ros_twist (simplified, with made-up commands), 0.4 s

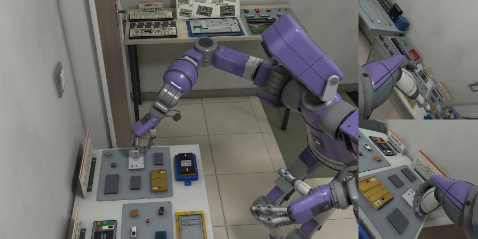R 598 -324 70, 1 0 -100, 99 -17 1, 15, tips 15 32 124, 24 62 125, 6 62 125, -10 42 56. L 547 233 342, 18 -93 -31, -91 -28 31, 96, tips 15 12 123, 21 -106 124, 4 -106 125, -13 -107 122. Base. Camera 1032 613 1029, -41 -66 -63, -85 53 -1

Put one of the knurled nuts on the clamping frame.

right_twist: {linear: {x: -0.186, y: 0.130, z: 0.003}, angular: {x: 0.00, y: 0.00, z: 0.27}}
right_gripper: {position: 0.000}
right_thumb: {thumb_x: 0.000, thumb_y: 0.000, thumb_z: 0.000}
right_index: {index_x: 0.000, index_y: 0.000, index_z: 0.000}
right_middle: {middle_x: 0.000, middle_y: 0.000, middle_z: 0.000}
right_ring: {ring_x: 0.000, ring_y: 0.000, ring_z: 0.000}
left_twist: {linear: {x: 0.000, y: 0.000, z: 0.000}, angular: {x: 0.00, y: 0.00, z: 0.00}}
left_gripper: {position: 0.096}
left_thumb: {thumb_x: 0.000, thumb_y: 0.000, thumb_z: 0.000}
left_index: {index_x: 0.000, index_y: 0.000, index_z: 0.000}
left_middle: {middle_x: 0.000, middle_y: 0.000, middle_z: 0.000}
left_ring: {ring_x: 0.000, ring_y: 0.000, ring_z: 0.000}
cmd_vel: {linear: {x: 0.000, y: 0.000}, angular: {z: 0.000}}
